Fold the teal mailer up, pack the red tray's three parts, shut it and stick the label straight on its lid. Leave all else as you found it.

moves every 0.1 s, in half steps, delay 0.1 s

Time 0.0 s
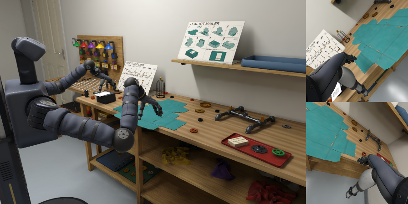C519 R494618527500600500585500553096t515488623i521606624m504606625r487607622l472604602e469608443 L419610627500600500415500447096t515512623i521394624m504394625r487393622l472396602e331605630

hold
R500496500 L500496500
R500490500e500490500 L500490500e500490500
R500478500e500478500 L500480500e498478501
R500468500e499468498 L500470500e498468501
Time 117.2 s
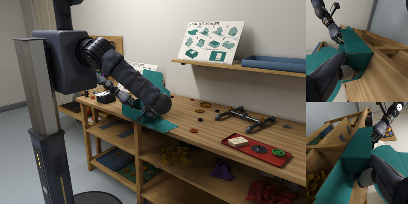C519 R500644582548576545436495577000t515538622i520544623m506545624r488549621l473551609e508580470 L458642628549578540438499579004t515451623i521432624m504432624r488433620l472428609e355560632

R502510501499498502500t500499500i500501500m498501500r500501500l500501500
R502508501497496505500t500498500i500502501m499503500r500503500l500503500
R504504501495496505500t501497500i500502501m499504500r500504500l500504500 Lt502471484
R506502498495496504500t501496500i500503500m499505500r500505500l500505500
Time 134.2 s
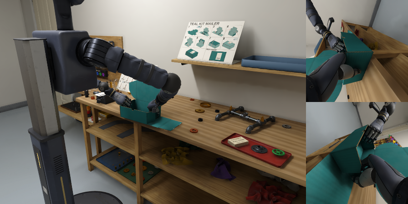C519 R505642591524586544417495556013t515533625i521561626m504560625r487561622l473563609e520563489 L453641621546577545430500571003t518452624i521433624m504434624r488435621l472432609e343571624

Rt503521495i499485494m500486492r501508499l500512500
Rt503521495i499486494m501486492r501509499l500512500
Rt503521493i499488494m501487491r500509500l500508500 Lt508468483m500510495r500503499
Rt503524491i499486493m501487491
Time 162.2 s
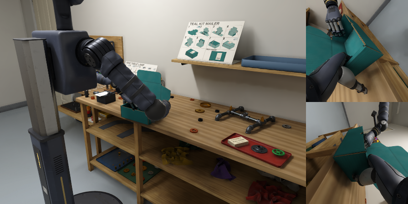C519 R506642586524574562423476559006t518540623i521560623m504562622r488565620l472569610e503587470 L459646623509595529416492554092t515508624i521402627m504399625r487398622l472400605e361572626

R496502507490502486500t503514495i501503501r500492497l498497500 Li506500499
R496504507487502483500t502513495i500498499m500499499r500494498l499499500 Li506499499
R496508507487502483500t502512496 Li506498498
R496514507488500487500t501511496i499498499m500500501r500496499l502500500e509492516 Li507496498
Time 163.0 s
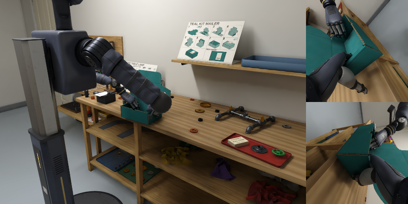C519 R506643587540576552421500561007t517540623i520561623m504562622r487561619l473566609e509581475 L459646623509595529416492554094t515508624i521398623m504399625r487398622l472400605e361572626

R499550502 Li506503502
R498550501r500502501
R499552502r500501500 Li507504502
Li507502502
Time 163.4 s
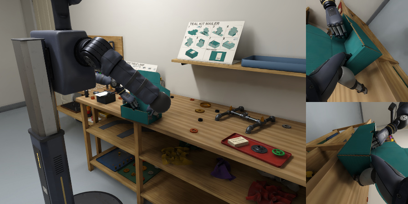C519 R506645587539577550422499562008t514540623i521560623m504565624r487563621l473566609e508581476 L458646623509595530416491553095t515508624i520398624m504399625r487398622l472400605e362572626

Li508502502
Rr500499500
R499544502
R499532502
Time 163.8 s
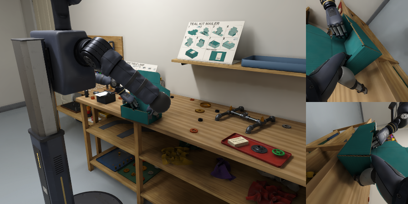C519 R505645587539578548422500563009t513539623i521560623m504565624r487563621l473566609e508581476 L458646623509595530416491553094t515508624i520398625m504399625r487398622l472400605e361573626

R499518502r500501500 Li508503501
R499508502
R499500504
R497500505t502514495r500499500
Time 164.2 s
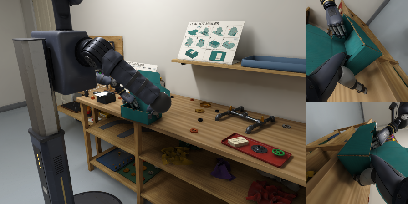C519 R506645586539578548422501562008t514540623i521561623m504565624r487563621l473566609e509581476 L459646624509595529416492553094t515508624i521399626m504399625r487398622l472400605e361572626

Rr500499500 Li507502500
R497502503
hold
Rt500512496i500498500m500499500
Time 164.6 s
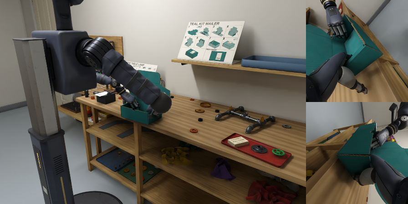C519 R506644587540577550421501562008t516540624i521561624m504565624r487562621l473566609e509581475 L459646624509595529416492554094t515508624i522399625m504399625r487398622l472400605e361572626

R497500505t500505499i500499500 L493526498506498513500
R499498504502496501500t500499500i500501500m500501500r500501500l500501500 L493518496506494513500
R504496505502494501500t500498500i500502500m500503500r500502500l500502500 L494504493505490511500i506503501
R507494504500494500500t499498499i500504500m500505500r500504500l500504500 L493490491503488510500
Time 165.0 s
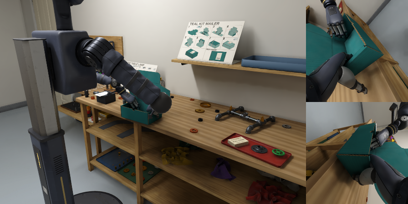C519 R506644587540577550421501561009t517538624i521561624m504565624r487562621l473566609e509581475 L459646623507595529415491552094t515508624i522399625m504399625r487398622l472400605e361572626

R510492506500494500500t499497499i500505500m500505500r500505500l500505500 L499482496504488507500i503503501
R508494508500494500500t499483500i500513501m500512501r500511500l500511500 L507478502504492505500i499501500
R512496513500494500500t499475501i500521502m500518501r500516501l500517500 L507484504i495498500
R516498520t499472500i500525501m500520501r500521501l499520499 L505494503501498502500i494498499
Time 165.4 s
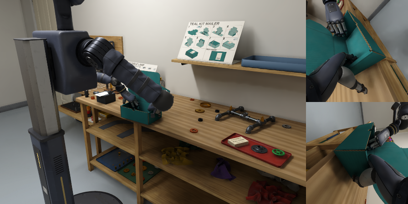C519 R508642588537577552419500558022t516533624i521568624m504572624r487569621l473573609e510579476 L458643623501595531411487545093t515508624i527401626m504399625r487398622l472400605e361572626

R516502520t500481500i500515500l500513499
R513502515t500490500i500505500m500504500l500505499
R507500509
Ri500499500 Li500499500
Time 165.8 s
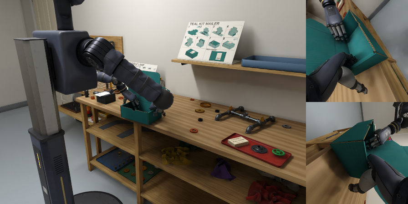C519 R511642592536577553418500557070t515506624i521590625m504591625r487589622l473592608e510579480 L459642623500595531411486544094t515508624i521400625m504399625r487398622l472400604e362572627

hold
hold
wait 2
R499500496
hold
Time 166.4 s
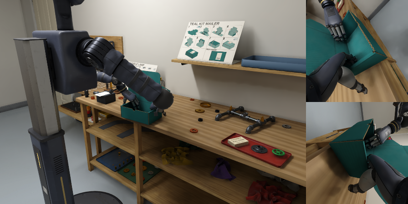C519 R511642593537577553418500557070t515505625i521589625m504590625r487590622l473592608e510579481 L459642623500595531411486544094t515508624i521398625m504399625r487398622l472400604e362572627

R497500497
hold
hold
hold
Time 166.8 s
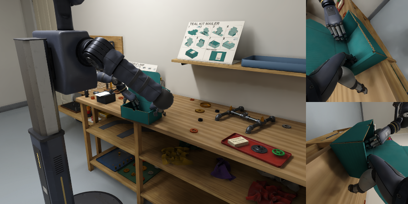C519 R511642592537577553418500557070t515505625i521589625m504590625r487590622l473592608e511579480 L459642623500595531411486544094t515508624i521398625m504399625r487398622l472400604e362572627

hold
B502500500
B504500500
L501500502 B506500500
R502502501 B507500500
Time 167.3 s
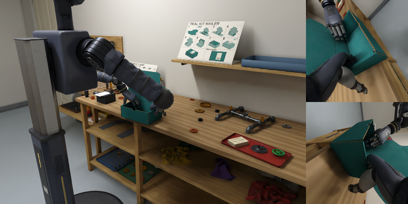C519 R511641593537577553418500557070t515505625i521589625m504590625r487590622l473592608e511579481 L460642624500595531411486544094t515508624i521398625m504399625r487398622l472400604e363572627

B508500500
B509500500
B509500500
B510500500
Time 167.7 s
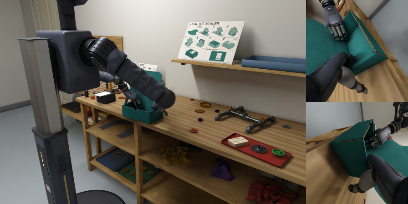C519 R514642595537577553418500557070t515505625i521589625m504590625r487590622l473592608e513579483 L462642626500595531411486544094t515508624i521398625m504399625r487398622l473400604e365572630

B510500500
B511500500
B510500500
B510500500
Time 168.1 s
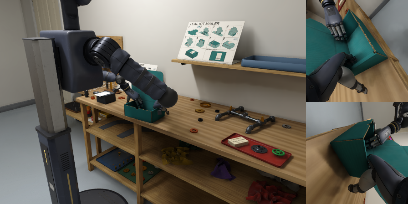C519 R517642599537577553418500557070t515505625i521589625m504590625r487590622l473592608e516579486 L465642630500595531411486544094t515508624i521398625m504399625r487398622l473400604e368572633

B508500500
B507500500
B506500500
B505500500
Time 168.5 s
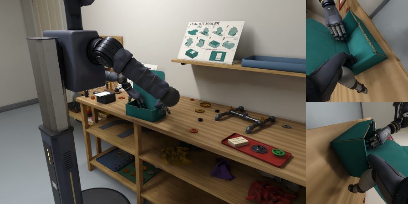C519 R519642601536577553418500557070t515505625i521589625m504590625r487590622l473592608e519579489 L467642632500595531411486544094t515508624i521398625m504399625r487398622l472400604e370572635

B503500500
hold
B502500500
B504500500
